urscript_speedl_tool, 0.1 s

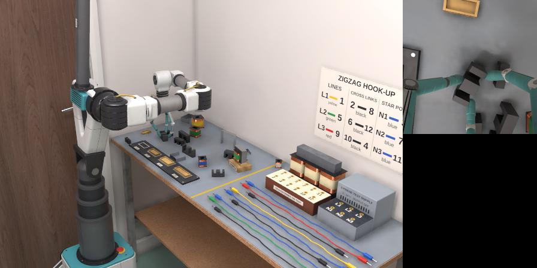R -188 1009 2198, 0 100 0, 95 0 32, 43, tips 0 -18 200, 28 17 199, -27 18 200. Base. Camera 1837, 0 42 91, 100 0 0

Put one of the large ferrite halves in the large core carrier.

speedl(in_tool([-0.002, 0.001, -0.040, 0.00, 0.00, 0.00]), a=5)
rq_move(215)
set_thumb([0.000, 0.011, 0.000])
set_index([-0.009, -0.009, -0.002])
set_middle([0.002, -0.017, -0.011])
set_base([0.000, 0.000, 0.00])
